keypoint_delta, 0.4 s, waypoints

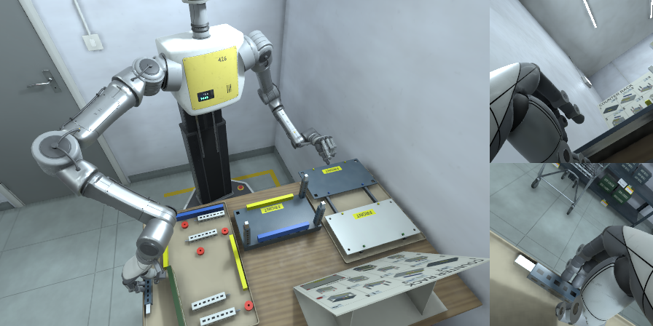R -324 831 297, 14 99 3, -95 14 -27, 28, tips 15 28 134, 26 73 135, 7 73 135, -11 43 72. L 375 825 851, 26 26 -93, -7 96 25, 28, tips 12 -8 134, 25 -65 138, 5 -41 113, -11 -41 115. Base. Camera 871, -2 71 71, 100 2 0

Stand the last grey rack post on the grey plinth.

R520500505495501499504500502t500500500i500500500m500500500r500500500 L500500500500505501501496499t500500500i500500500m501500501 B500500500
